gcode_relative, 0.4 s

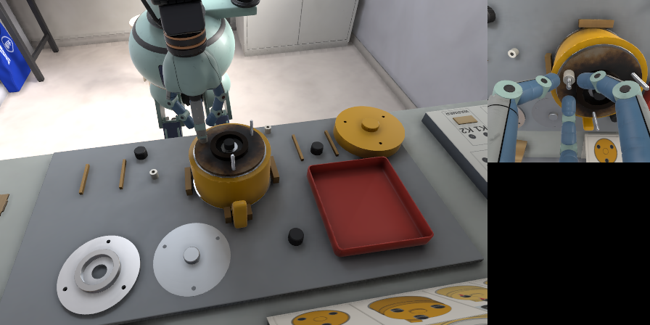R 440 35 145, 1 0 -100, 49 87 0, 25, tips 0 -21 146, 18 10 146, -18 10 146. Base. Camera 881 52 518, -66 9 -74, 16 99 -2

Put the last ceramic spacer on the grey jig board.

G91 G1 X0.1 Y0.6 Z-19.0 A0.0 B0.0 C0.0 S24.9
